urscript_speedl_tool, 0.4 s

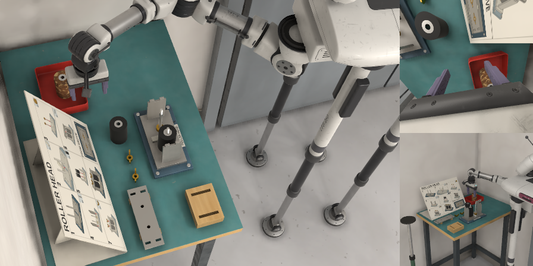R -173 1579 996, 0 100 1, -95 0 -32, 81. Camera 1701, 8 87 48, 100 -9 0

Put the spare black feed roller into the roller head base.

speedl(in_tool([0.176, -0.105, 0.008, 0.00, 0.00, 0.00]), a=5)
rq_move(68)
